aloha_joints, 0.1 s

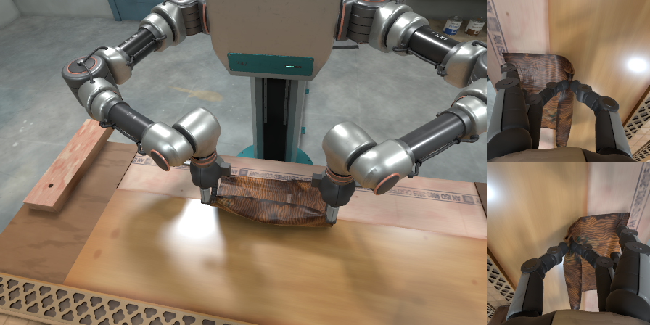R joints 87 26 -89 88 -92 90 62, 540 -88 804, -1 -1 -100, -100 0 1, 1, tips 0 -9 145, 23 78 145, 0 9 147, -23 78 145. L joints 96 42 -102 95 -86 82 52, 539 207 803, -1 0 -100, 100 0 -1, 1, tips 0 11 144, 23 -85 143, 0 -7 146, -23 -77 145. Torso joints 539. Base. Camera 957 118 1456, -63 -17 -76, -20 98 -6
[1.674, 0.727, -1.778, 1.653, -1.499, 1.435, 0.915, 0.01, 0.000, 0.011, 0.144, 0.023, -0.085, 0.143, 0.000, -0.007, 0.146, -0.023, -0.077, 0.145, 1.523, 0.449, -1.556, 1.541, -1.610, 1.574, 1.089, 0.01, 0.000, -0.009, 0.145, 0.023, 0.078, 0.145, 0.000, 0.009, 0.147, -0.023, 0.078, 0.145, 0.539, 0.000, 0.000, 0.000]

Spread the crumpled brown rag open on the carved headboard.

[1.609, 0.670, -1.786, 1.504, -1.530, 1.382, 0.830, 0.00, 0.000, -0.004, 0.137, 0.023, -0.089, 0.140, 0.000, 0.015, 0.134, -0.023, -0.078, 0.145, 1.475, 0.408, -1.575, 1.393, -1.654, 1.516, 0.985, 0.00, 0.000, 0.007, 0.137, 0.023, 0.078, 0.145, 0.000, -0.016, 0.133, -0.023, 0.078, 0.145, 0.539, 0.000, 0.000, 0.000]
